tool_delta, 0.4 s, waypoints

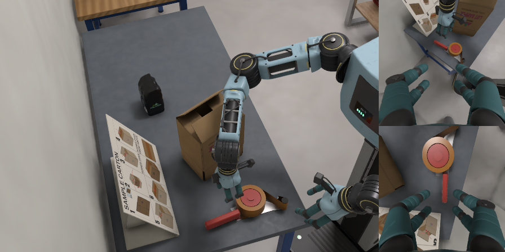R 38 1220 720, 1 100 1, 39 0 -92, 41, tips 19 -29 131, 19 28 131, -19 29 131, -19 -29 131. L 244 1014 541, -46 82 34, 60 0 80, 50, tips 19 33 131, 19 -33 131, -19 -33 131, -19 33 131. Base. Camera 2192, -6 77 63, 100 7 0

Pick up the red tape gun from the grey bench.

R491510586500498501503t500499500i500502500m500502500r500498500 L500500500500500500501t500500500i500500501m500500500r500500499 B500500500
